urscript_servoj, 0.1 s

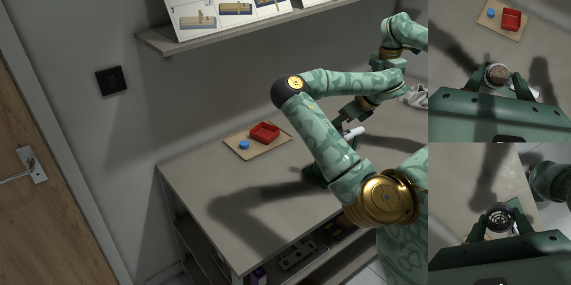R joints 122 17 -77 74 159 -146 -155, 560 -89 278, 1 -2 -100, -100 -7 -1, 55. L joints 138 23 -97 120 -134 125 -101, 479 112 234, 49 29 -82, 51 -86 0, 58. Torso joints 203. Base. Camera -269 629 802, 80 -11 -59, -20 -98 -8
servoj([2.1226, 0.2932, -1.3377, 1.2885, 2.7753, -2.5548, -2.6975]) # right
rq_move(127) # right
servoj([2.4014, 0.4064, -1.7013, 2.1011, -2.3352, 2.1809, -1.7564]) # left
rq_move(120) # left
set_torso([0.203])
set_base([0.000, 0.000, 0.0000])

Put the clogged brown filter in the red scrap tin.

rq_move(149) # right
servoj([2.4002, 0.4073, -1.7017, 2.1028, -2.3355, 2.1804, -1.7553]) # left
rq_move(129) # left
set_base([0.000, 0.000, 0.0002])
